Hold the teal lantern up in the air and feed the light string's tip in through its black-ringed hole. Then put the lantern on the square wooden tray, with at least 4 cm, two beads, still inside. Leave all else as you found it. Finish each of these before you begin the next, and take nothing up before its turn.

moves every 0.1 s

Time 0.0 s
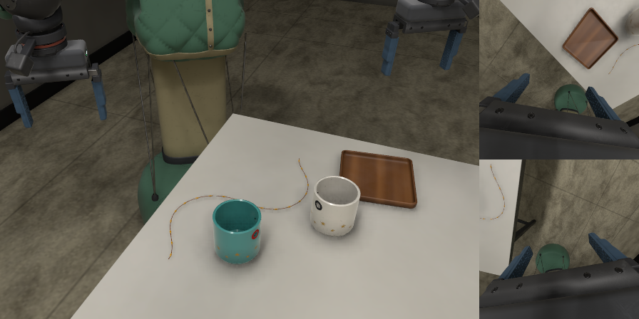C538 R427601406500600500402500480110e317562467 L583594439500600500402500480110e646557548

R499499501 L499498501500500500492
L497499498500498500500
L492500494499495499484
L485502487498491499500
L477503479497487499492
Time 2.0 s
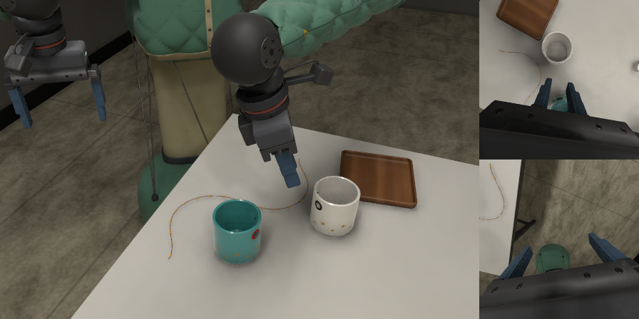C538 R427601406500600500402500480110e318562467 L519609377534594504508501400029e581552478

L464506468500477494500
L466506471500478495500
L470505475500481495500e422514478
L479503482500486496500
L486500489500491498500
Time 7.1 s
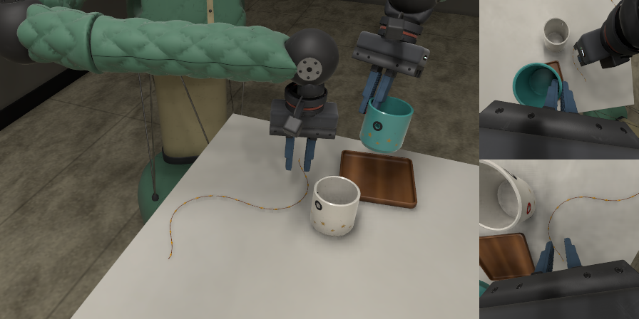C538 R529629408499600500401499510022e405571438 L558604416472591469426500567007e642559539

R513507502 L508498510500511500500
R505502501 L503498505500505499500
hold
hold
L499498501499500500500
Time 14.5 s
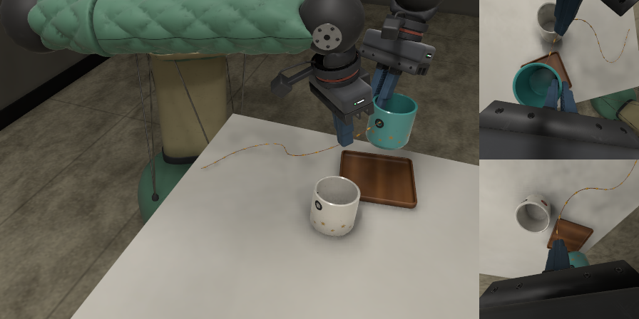C538 R545606398525596509465500594000e412566438 L560604418476594476434502575007e641558538

R507497505501498499500
R509497506501498499500
R509497506500499499500
R509497507500499499500
R509497508500498499500
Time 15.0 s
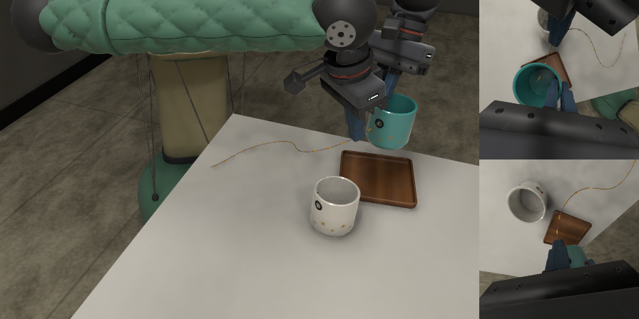C538 R550606401526596511462500592000e416566438 L560604418476594476434502575007e641558538

R509497509
R509496508500499499500
R508496507
R506497506
R503497505
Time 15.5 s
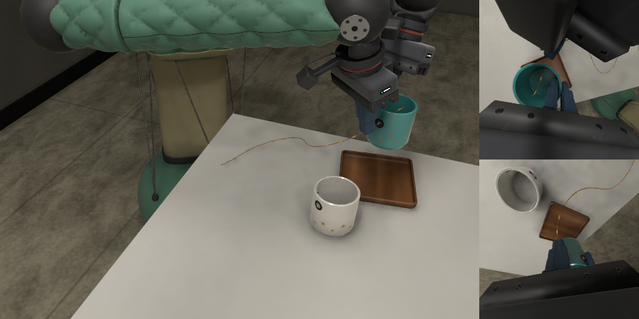C538 R555605405527596511460500592000e420566439 L560604418476594476434502575007e641558538

R502497503
hold
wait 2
R499498502
R499500502 L499499501
R499503501 L499502501
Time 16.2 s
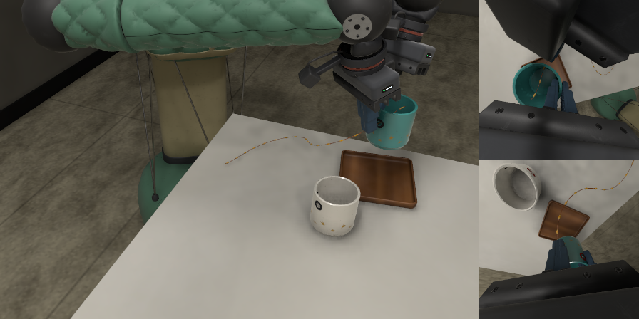C538 R556605405527596511461500592000e421566439 L560604418476594476434502575007e641558538

R499508501 L499508501
R499514501 L499513501
R498519501 L499518501
R498523501 L499523501e499510496
R499524501 L498524501e497510493
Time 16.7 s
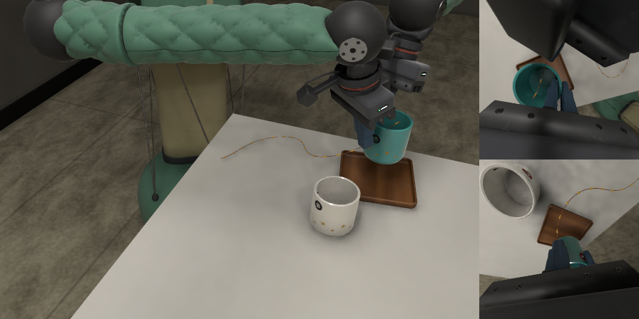C538 R556614405527596512460500592000e420571439 L560614418476594476434502575007e642561538

R499524501 L499522501e498512494
R498521500 L499520501e498512494
R498517501 L499517501e497510493
R499514501 L499513501e498508495
R499507500 L499507501
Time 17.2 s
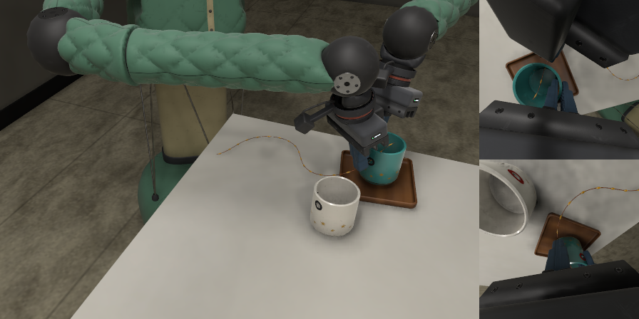C538 R556626405527596512461500592000e420577439 L560625418476594476434502575007e642565538

R499503501 L499503501
R499501501 L499501501
hold
R499497501
R499496501
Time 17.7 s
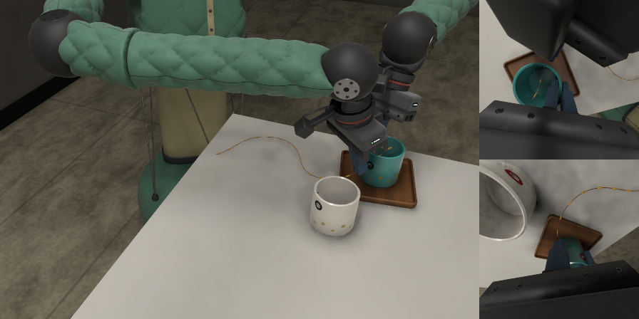C538 R556627405527596512461500592000e420578439 L560627418476594476434502575007e642566538

R499494501
R499494501
R499493501
R499494501
R499495501
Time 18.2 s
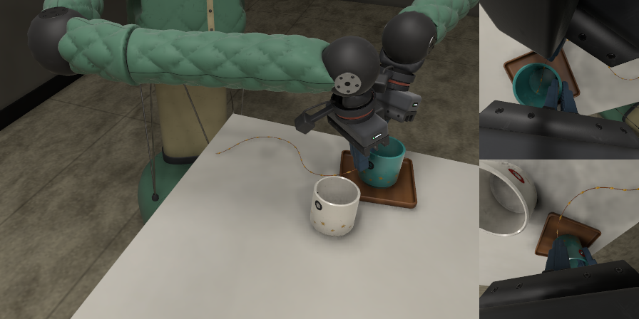C538 R556625405527596511461500592000e420577439 L560626418476594476434502575007e642566538

hold
hold
R498498501
hold
hold
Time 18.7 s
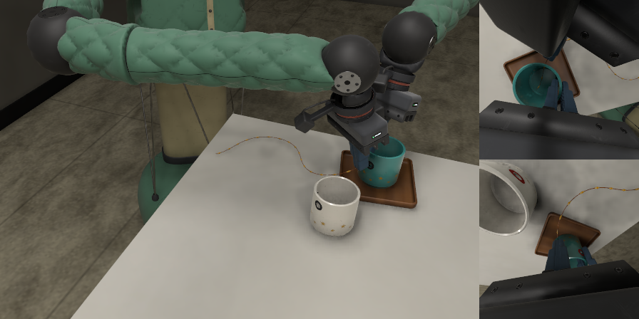C538 R556625405527596511461500592000e420577439 L560627418476594476434502575007e642566538

hold
hold
R499498501500500500516 L498498501500500500510
L498498501500500500509
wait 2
R499497501 L499497501
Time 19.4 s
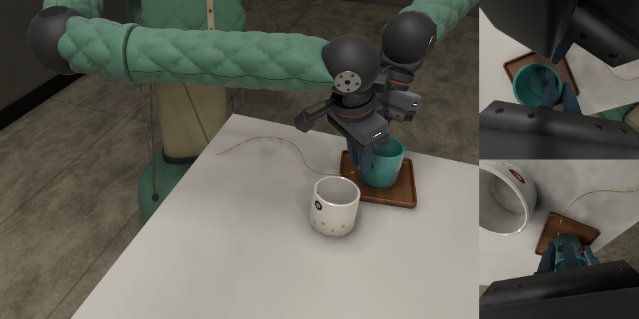C538 R556625405527596512461500592016e420577439 L560626418476594476434502575016e642566538

R498494501 L500494501
R497488499500500499515 L500489502
R495482497 L500483502
R491475495500500500534 L500477503500500499514
R488468492 L500473505
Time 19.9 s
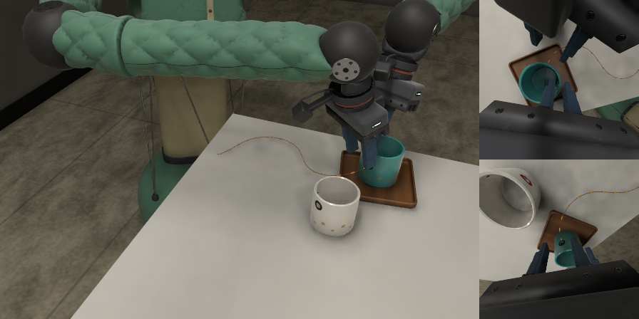C538 R554618404527595512461500592050e419573439 L561620419477594476434503575016e642564538

R486463489 L500471510500500500534e501493503
R486465489 L500470516e503490508
R488470492 L500470519
R491479495 L499474521
R494488496 L498479519
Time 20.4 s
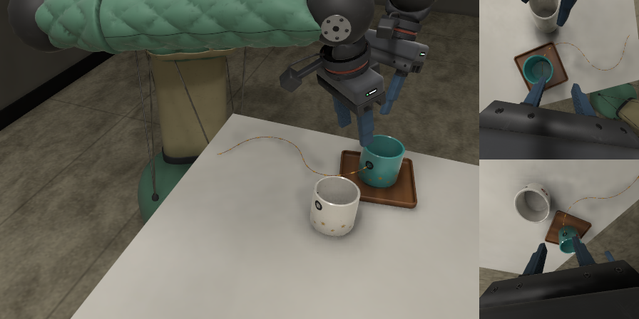C538 R548602398527595512460500592050e415565438 L561605427477594476434503575050e645558545

L499486513
L499492507
R499498501 L498495503
L498497502
hold
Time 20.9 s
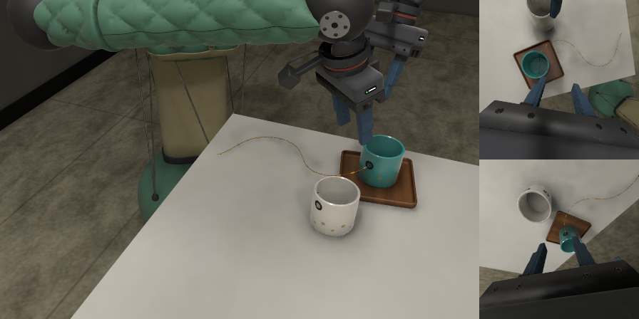C538 R547601398527596512460500592050e415565438 L561602431477594476434502575050e645558548

hold
hold
hold
hold
hold
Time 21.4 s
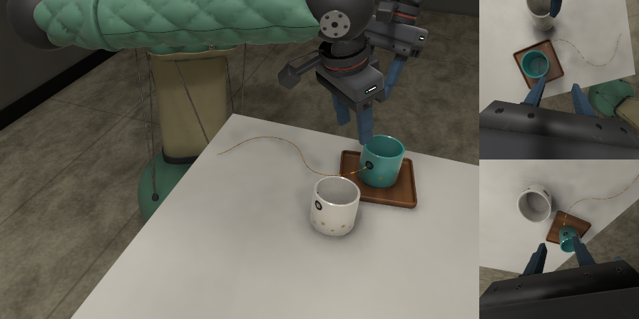C538 R547601398527596512460500592050e415565438 L561602431477594476434502575050e646558548

hold
hold
hold
hold
hold
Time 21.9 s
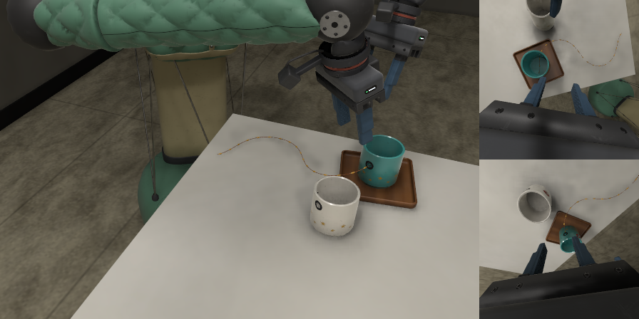C538 R547601398527596512460500592050e415565438 L561602431477594476434502575050e646558548

done
